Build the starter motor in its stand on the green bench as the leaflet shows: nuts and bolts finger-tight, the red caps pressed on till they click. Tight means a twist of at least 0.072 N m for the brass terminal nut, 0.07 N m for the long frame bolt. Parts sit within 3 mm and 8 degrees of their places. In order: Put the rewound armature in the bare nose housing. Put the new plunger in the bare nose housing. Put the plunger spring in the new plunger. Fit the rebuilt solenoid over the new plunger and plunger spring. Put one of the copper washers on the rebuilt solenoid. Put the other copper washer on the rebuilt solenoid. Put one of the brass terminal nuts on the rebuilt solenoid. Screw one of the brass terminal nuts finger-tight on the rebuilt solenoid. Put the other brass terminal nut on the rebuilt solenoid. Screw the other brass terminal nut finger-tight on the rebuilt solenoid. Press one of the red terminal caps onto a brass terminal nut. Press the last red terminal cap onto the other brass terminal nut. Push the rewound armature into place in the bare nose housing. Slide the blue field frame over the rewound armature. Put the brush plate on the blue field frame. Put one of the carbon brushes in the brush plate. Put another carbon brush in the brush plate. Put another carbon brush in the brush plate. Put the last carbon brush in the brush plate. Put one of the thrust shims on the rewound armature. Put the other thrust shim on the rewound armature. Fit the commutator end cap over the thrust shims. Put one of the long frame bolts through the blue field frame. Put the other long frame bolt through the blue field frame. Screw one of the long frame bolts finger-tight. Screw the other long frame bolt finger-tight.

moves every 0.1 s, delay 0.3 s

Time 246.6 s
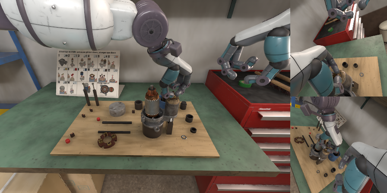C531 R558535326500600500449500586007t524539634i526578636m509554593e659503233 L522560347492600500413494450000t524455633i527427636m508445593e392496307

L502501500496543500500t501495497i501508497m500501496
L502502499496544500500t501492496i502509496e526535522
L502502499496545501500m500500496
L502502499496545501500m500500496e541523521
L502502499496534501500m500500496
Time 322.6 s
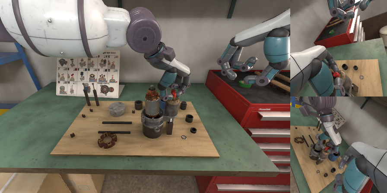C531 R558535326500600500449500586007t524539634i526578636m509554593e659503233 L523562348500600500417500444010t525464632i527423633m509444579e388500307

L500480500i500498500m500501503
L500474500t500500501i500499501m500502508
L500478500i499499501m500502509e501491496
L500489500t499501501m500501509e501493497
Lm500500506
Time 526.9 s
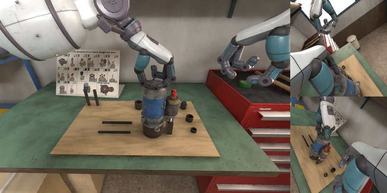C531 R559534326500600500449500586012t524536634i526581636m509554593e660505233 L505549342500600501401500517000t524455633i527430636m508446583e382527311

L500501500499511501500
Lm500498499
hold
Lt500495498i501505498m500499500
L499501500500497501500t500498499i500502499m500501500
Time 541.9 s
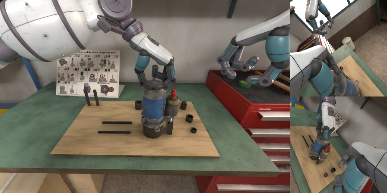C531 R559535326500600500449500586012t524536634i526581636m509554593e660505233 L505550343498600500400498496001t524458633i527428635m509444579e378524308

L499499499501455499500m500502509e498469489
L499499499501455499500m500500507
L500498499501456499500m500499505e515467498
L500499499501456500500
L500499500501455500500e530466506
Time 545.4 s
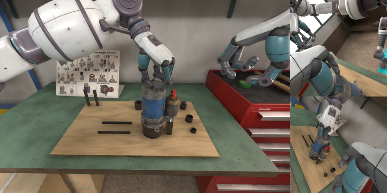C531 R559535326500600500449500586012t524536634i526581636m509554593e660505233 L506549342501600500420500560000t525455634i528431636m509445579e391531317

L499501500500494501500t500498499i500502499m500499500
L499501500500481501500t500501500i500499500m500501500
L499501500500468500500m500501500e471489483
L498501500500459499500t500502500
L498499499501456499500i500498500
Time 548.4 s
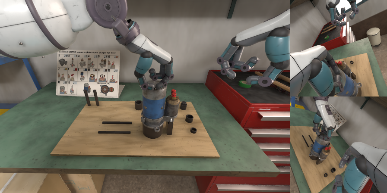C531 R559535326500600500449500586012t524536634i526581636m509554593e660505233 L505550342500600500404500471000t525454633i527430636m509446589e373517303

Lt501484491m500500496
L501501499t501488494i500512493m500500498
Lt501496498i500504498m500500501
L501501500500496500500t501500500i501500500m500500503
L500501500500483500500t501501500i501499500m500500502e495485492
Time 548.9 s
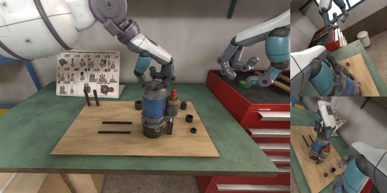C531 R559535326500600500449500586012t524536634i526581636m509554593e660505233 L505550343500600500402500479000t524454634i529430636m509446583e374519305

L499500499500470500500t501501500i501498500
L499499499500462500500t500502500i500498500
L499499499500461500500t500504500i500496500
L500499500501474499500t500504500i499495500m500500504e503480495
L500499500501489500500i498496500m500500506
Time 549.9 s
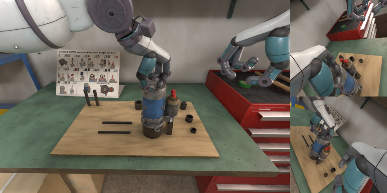C531 R559535326500600500449500586012t524536634i526581636m509554593e660505233 L505550343500600500430500429004t525460634i527424636m509446591e373507300

L501500500500524500500
L500501501500527500500
L500501502500516499500
hold
hold
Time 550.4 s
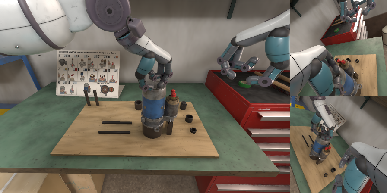C531 R559535326500600500449500586012t524536634i526581636m509554593e660505233 L505550342499600500415500448005t524460634i527424636m508446593e372512301

hold
hold
hold
L499500501
L499500500
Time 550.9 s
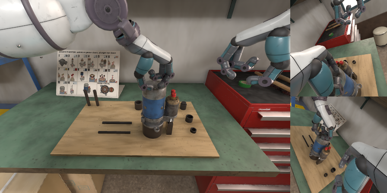C531 R559535326500600500449500586012t524536634i526581636m509554593e660505233 L505550343500600500413500451005t524460634i527424636m508446593e372513302

hold
hold
hold
L500500500500501501500t500498500i500503500
Lt500495500i500506500
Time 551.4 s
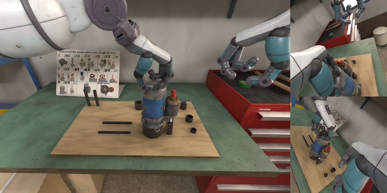C531 R559535326500600500449500586012t524536634i526581636m509554593e660505233 L505550343500600500413500451005t524460634i527424636m508446593e372513301

L500500500500501500500e501496499
L500500500500504500500t500496499i501506499
L500500500500514500500t500496499i501506499
L501501500500524500500t500497500i500501500
L500502501500531500500t500501500i500502499
L501502501499534500500t501495497i501507496m500500499
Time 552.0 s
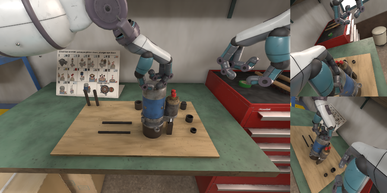C531 R559535326500600500449500586012t524536634i526581636m509554593e660505233 L505550343500600500410500456000t524455633i527430636m508446593e372514302

L501502500499535501500t502490494i503511493m500501496e518519517
L500501500499532501500t501492496i502510495
L500501500499521500500t501491495m500500496
L500501499499509500500i501511494m500500496
Lt501490495m500500496
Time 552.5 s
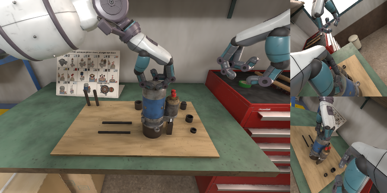C531 R559535326500600500449500586012t524536634i526581636m509554593e660505233 L505550342500600501400500510000t525455633i528430636m508446590e379524309

hold
L499501500t501492496i502509495m500500498
L499501500500499501500t500497499i500503499m500500501
L499501500500496500500t500501500i500499500m500500502
L499501500500485500500
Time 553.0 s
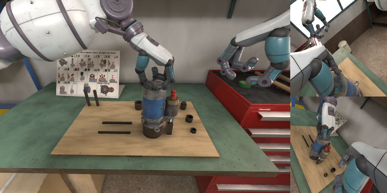C531 R559535326500600500449500586012t524536634i526581636m509554593e660505233 L506550342500600500403500523000t525455633i527430636m508446585e381526311

L499501500500474500500t500502500i500498500e482484485
L499499500501468500500
L499499500501466499500t500504500i499497500
L499499500501465499500i499495500e486475483
L499500500501467499500t500502500i499495500m500500502
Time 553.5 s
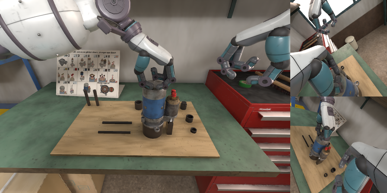C531 R559534326500600500449500586012t524536634i526581636m509554593e660505233 L505549342499600499400499493000t524457633i527429636m508446586e376520306

L499499500501479499500m500500503
Li500499500
L500500500m500500503
Lm500500503
Lt500498500i500503500m500499503
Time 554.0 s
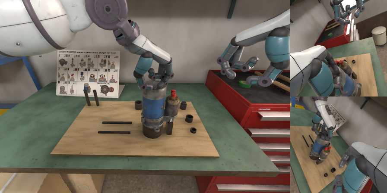C531 R559535326500600500449500586012t524536634i526581636m509554593e660505233 L505550343500600500412500452004t524460633i526423636m508446589e372512301

Lt500495500i501506500m500499502
hold
L500500501500501500500t500496500i501506500
L500500501500504500500t500497500i501506500
L500500500500514500500t500497500i501506500
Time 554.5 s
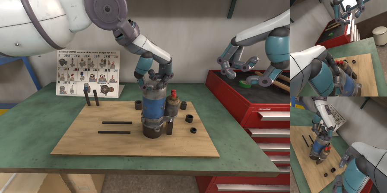C531 R559535326500600500449500586012t524536634i526581636m509554593e660505233 L505550343500600500412500452000t524456633i527428636m508446593e372512301

L500501500500524500500t500501499i500502498
L500501500500531500500t501495496i501507495m500500498e508521512
L500502500499534501500t501489494i502512492m500501496
L500501500499535501500t501490495
L500501499499533501500t501489494m500500496e520517517
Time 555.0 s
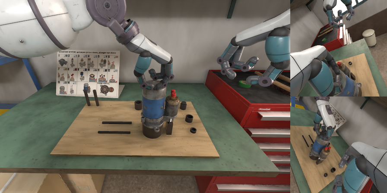C531 R559535326500600500449500586012t524536634i526581636m509554593e660505233 L505550343500600501402500479000t524455633i527431636m508446592e373518304

L500501499500521500500m500500496
L499501499500509500500t501488494i503514492m500500496
Lt501487493m500500496
hold
Lt500490495i501511494m500500498
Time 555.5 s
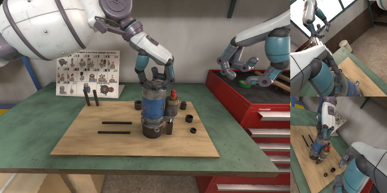C531 R559535326500600500449500586012t524536634i526581636m509554593e660505233 L506550343501600501403501523000t525455633i527430636m509446586e380525310

L499501499500499501500t500497498i500504498m500500501
L499501499500496501500t500501500i500499500m500500502
L499501500500486500500
L498501500500475500500t501501500e483487486
L498500500500468499500t501502500i500498500
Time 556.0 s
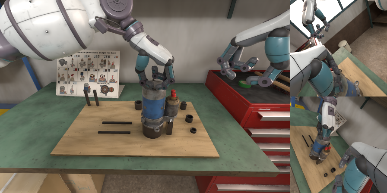C531 R559535326500600500449500586012t524536634i526581636m509554593e660505233 L506550343500600500402500521000t524455633i528430636m508446584e381525310

L498499499500466499500t500504500i499496500e481477481
L499499500500465499500t500505500i499493499m500500502
L499499500501467499500t499502500i499495499m500500505
L500500500501479499500i499498499m500500506
L500500500501491500500m500500505e499491496
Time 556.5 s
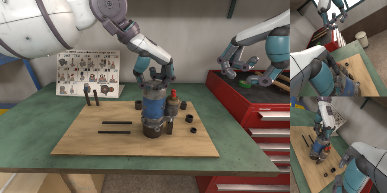C531 R559535326500600500449500586012t524536634i526581636m509554593e660505233 L505550343500600499405499470003t525459633i527425636m508446585e373515303

Li500501500
hold
Li500501500m500499501
hold
L500499499m500500501
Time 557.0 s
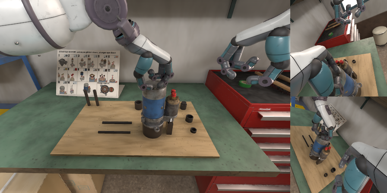C531 R559535326500600500449500586012t524536634i526581636m509554593e660505233 L505550343500600500412500452004t524459633i527424635m508446592e372511301

hold
hold
L501500500
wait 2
L499491500t500502500i500498500
L499483502
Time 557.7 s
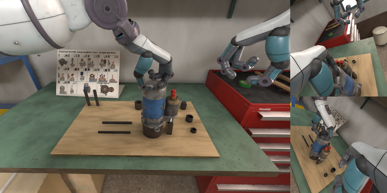C531 R559535326500600500449500586012t524536634i526581636m509554593e660505233 L505550342500600500412500452004t524459633i526424635m509446593e372511301

L500478511500498500500i500499500
L501481522500496500500e510491504
L502487535500495500500e513493507
L502495540500496500500e515495509
L502506531500497500500e510502508
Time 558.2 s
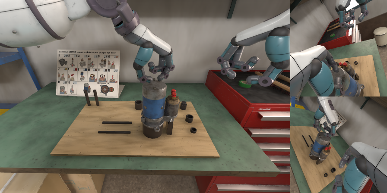C531 R559535326500600500449500586012t524536634i526581636m509554593e660505233 L505542347500600500414500450006t524461633i526422635m509446593e374508301

L501514517500498500500
L500513506
hold
hold
L500500499
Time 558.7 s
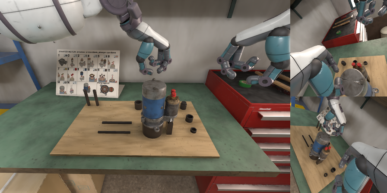C531 R559535326500600500449500586012t524536634i526581636m509554593e660505233 L506544359500600499416499446006t524461633i526422635m509446593e378509304

L500501500
L499506501
L499511502501499500500
L499512501
L500509500
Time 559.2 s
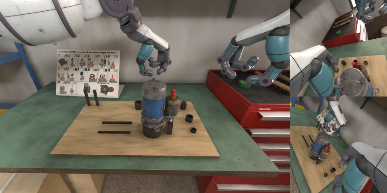C531 R559535326500600500449500586012t524536634i526581636m509554593e660505233 L506545359500600500416500446006t524461633i526422635m509446593e378510305

L500505500
hold
hold
hold
L500500500499501500500t500496500i500503500
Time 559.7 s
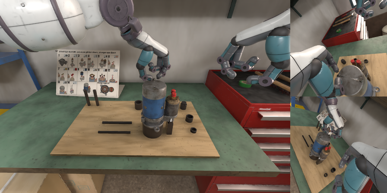C531 R559535326500600500449500586012t524536634i526581636m509554593e660505233 L506549360500600501417500445006t524461633i526422635m509446593e377511305

L500500500499502500500t500494500i500505500
L500500500499503500500
L500500500500505500500i501505500
L501500501500513500500t500498500i501505500e502508504
L501501500500522500500t500497500i501505500
L501501501500528500500t500497500i500505500
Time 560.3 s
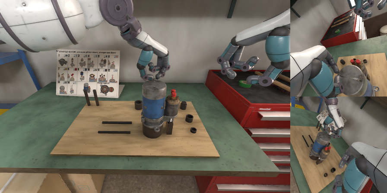C531 R559535326500600500449500586012t524536634i526581636m509554593e660505233 L506549360500600500414500449000t524456633i527428635m509446593e378513305

L501502501500531500500t500500499i500501499e513518513
L501502500499532500500t500497498i500504498m500500498
L501502500499530500500t501494496i501505496m500501496
L500501500499520501500t501493496i501507496
Li501506497m500500496
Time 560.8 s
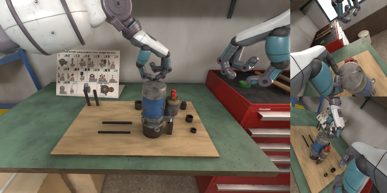C531 R559535326500600500449500586012t524536634i526581636m509554593e660505233 L506549360500600500400500494000t524455634i527431636m509446593e382521311

Lm500500496
Lm500500496
L500501500500502500500m500500496
L500501500500515500500
L500501500500529500500m500500496e524509514
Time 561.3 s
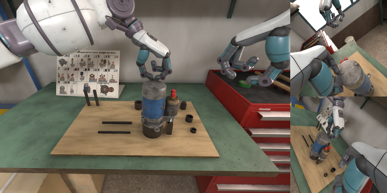C531 R559535326500600500449500586012t524536634i526581636m509554593e660505233 L506549360500600500401500511000t524455633i527431635m509446586e386524313

L500501501499537500500
L500501500500536500500m500499497
L500501500500524501500e523503510
hold
Lm500499498
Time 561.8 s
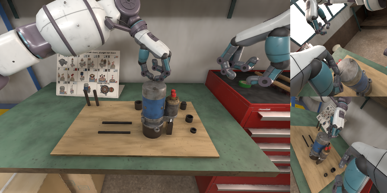C531 R559535326500600500449500586012t524536634i526581636m509554593e660505233 L506549360501600500416501554000t524455633i527430635m509446581e397529319

hold
Lt501495498i501505498m500499499
L500501501500498500500t500498499i500502499m500500501
L500501501500493500500t500501500i500499500m500501501
L499501501500481500500m500501501
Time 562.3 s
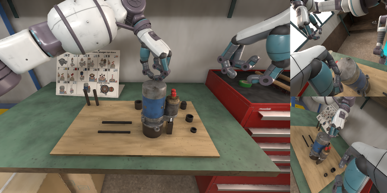C531 R559534326500600500449500586012t524536634i526581636m509554593e660505233 L506548359500600500421500561000t524455633i527431635m509444578e400527320

L499501501500469500500t500502500e469493485
L498500501500461499500t500502500i500498500
L499499499500458499500t500504500i499496500e463484478
L499499499501456499500i499495500
L499498500501456499500t500502500m500500501e471474477
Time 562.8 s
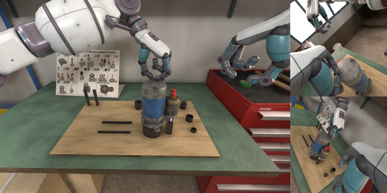C531 R559534326500600500449500586012t524536634i526581636m509554593e660505233 L506549360499600499404499527000t524457633i527429635m509445580e390525315

L499498500501457498500m500501506
L499498500501458498500m500501509e485469481
L499500499501458499500m500501509
L499499499501458500500m500499507
L499499499501457500500e509465492
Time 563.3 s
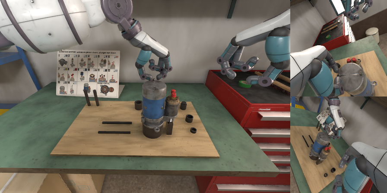C531 R559535326500600500449500586012t524536634i526581636m509554593e660505233 L506549360500600498412499453004t524460633i526424635m509446585e378513306

L499499500501456500500
L500498499501456500500m500500501
L500499499501457501500m500500501e529485511
L500499500501469501500
hold
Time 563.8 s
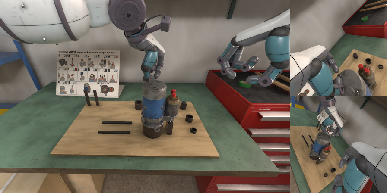C531 R559535326500600500449500586012t524536634i526581636m509554593e660505233 L505549360501600498468498405004t524460633i526424635m509446592e383497303

L500499501501497501500
hold
Lt500499500i500501500
Lt501496500i501505500
L501500500500502501500t501495500
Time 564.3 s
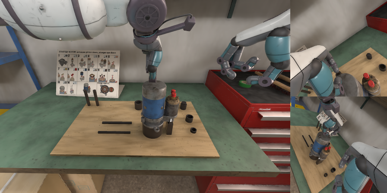C531 R559535326500600500449500586012t524536634i526581636m509554593e660505233 L505549360500600499494499400004t524460633i526424635m509446593e390495305

L500500500500506501500t500496500i500505500
L500500500500510500500t500497500i501505500
L499500501500516500500t500502500i501505500
L500500501500523500500t500501500i500501500
L500501501500532500500t500498499i500502498m500500499
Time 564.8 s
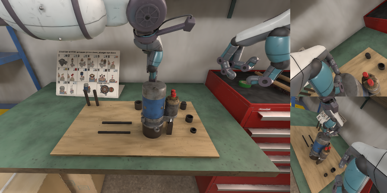C531 R559535326500600500449500586012t524536634i526581636m509554593e660505233 L505549360499600499487499401000t524455633i527430636m509446593e388496305

L501502500500539499500t501495498i501504497m500501496e478527497
L500501500500543499500t501493497i501506496
L501501500499543499500m500500496
L501501500499543499500i501508496m500500496e496529507
L501501500499543500500m500500496
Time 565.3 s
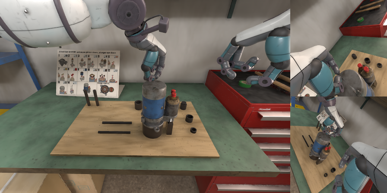C531 R559535326500600500449500586012t524536634i526581636m509554593e660505233 L505549360499600500435499424000t525455633i527430636m509446589e379507304

L502501500499544500500m500500496
L502502499499544500500t500494497m500500496
L501502499499544500500e526525521
L501502499499544500500m500500496
L501502499499544501500e537515521
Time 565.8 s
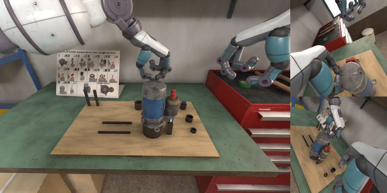C531 R559535326500600500449500586012t524536634i526581636m509554593e660505233 L506549360499600501401499490000t525455633i527431636m509446583e383522311

L500502499499544501500
L500501500499532501500m500498499e533503515
L499501500499515501500
L499501500
hold
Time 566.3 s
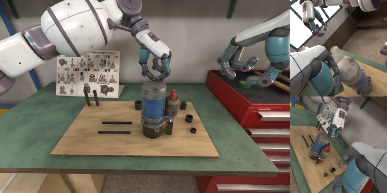C531 R559535326500600500449500586012t524536634i526581636m509554593e660505233 L506549360501600500419501558000t525455633i527431636m509445579e399530320

Li501506497
L499501500499498501500t500497499i500503499
L499501500500495501500t500501500i500499500
L498501500500485501500
L498501500500473500500e475494489
